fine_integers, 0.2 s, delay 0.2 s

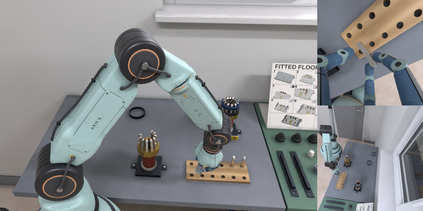R 198 -411 944, 22 8 -97, -90 -37 -23, 30, tips 0 -42 146, 13 6 149, -12 5 149. Base. Camera -472 -295 1755, 78 5 -62, 6 -100 -1
19799,-41097,94401,-24433,16401,-2023,3015,0,-4168,14631,1333,570,14949,-1200,512,14926,0,0,0

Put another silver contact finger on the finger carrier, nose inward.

19913,-41075,94860,-24413,16391,-2014,1467,0,-4172,14626,581,398,14698,-359,273,14598,-7,-5,0
